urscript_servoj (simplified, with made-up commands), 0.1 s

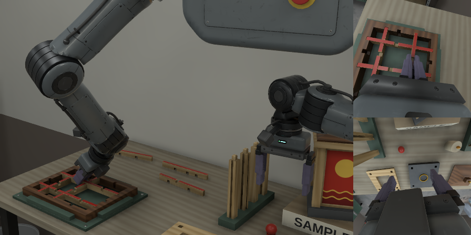R joints -5 19 -73 122 2 -103 72, 121 16 178, 0 0 -100, 0 -100 0, 94. L joints -43 33 3 90 23 -50 -94, 136 626 38, 7 65 -75, 99 -11 0, 8. Torso joints 624. Base. Camera -860 -285 660, 82 48 -31, 51 -86 0
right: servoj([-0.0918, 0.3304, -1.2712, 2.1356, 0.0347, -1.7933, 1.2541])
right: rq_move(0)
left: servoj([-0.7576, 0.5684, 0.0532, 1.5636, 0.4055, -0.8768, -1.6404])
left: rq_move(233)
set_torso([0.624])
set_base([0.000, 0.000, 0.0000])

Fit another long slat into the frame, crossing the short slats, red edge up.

right: servoj([-0.0920, 0.3310, -1.2706, 2.1367, 0.0347, -1.7940, 1.2536])
left: servoj([-0.7463, 0.5647, 0.0485, 1.5459, 0.3988, -0.8677, -1.6368])
left: rq_move(254)
